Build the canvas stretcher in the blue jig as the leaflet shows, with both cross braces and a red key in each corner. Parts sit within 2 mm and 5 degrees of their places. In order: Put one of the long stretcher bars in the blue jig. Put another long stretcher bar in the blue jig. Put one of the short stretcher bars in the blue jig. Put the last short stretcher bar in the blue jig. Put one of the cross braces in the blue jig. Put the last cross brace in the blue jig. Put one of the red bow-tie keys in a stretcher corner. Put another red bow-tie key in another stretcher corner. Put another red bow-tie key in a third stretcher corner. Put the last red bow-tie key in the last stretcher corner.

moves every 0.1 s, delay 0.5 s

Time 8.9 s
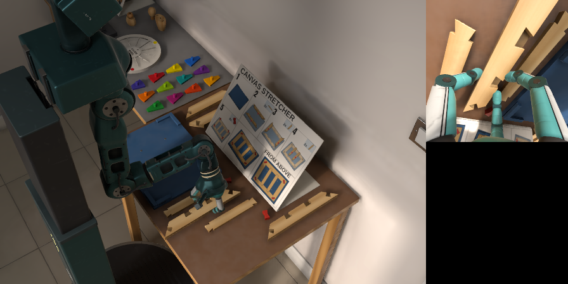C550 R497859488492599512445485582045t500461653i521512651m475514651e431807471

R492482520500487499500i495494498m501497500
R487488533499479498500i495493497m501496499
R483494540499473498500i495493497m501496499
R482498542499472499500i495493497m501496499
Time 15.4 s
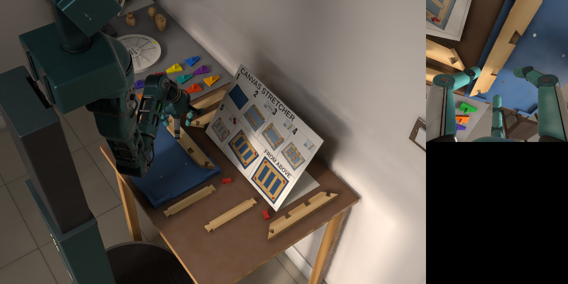C550 R469845556496600496416495446069t500457653i537521653m463521652e441806488

B464502451
R497498497 B464502452
B473501465
B487500483
B500500487
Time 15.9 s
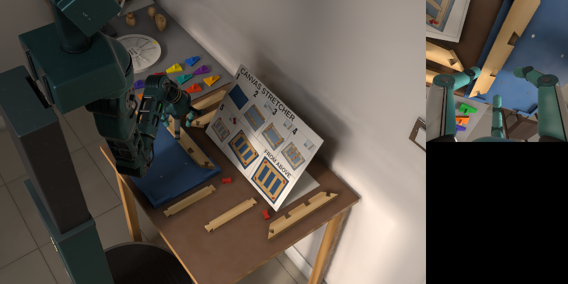C550 R469845555496600496415494448069t500457653i537521653m463521652e440806487

B509500476
B514500456
B517499441
R500499498 B519499431
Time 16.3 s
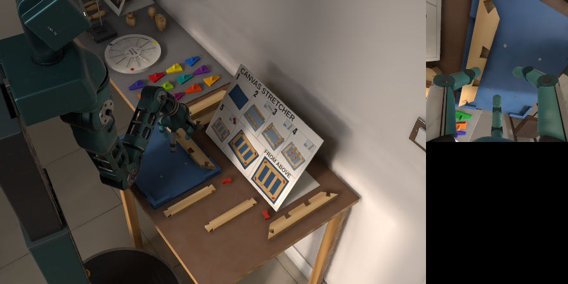C550 R468844540496600497409495459069t500457653i537521653m463521652e431806477

B520499427
B520499429
B519499435
B516499447
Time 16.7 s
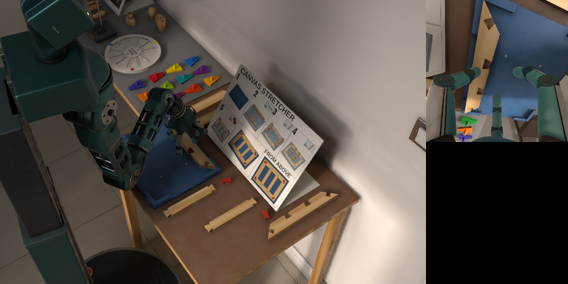C550 R476845538495600496407494465069t500457653i537521653m463521652e435806476

B511500462
B505500481
hold
R498499502
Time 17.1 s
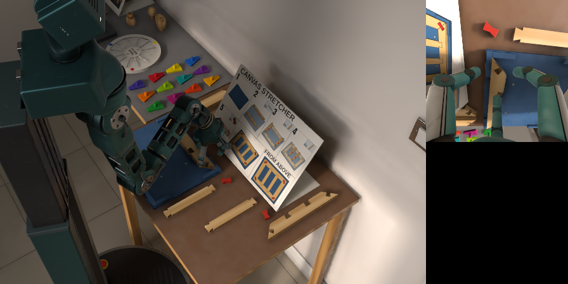C550 R499845525495600498401494484069t500457653i537521653m463521652e446806473

hold
R500500500
hold
hold
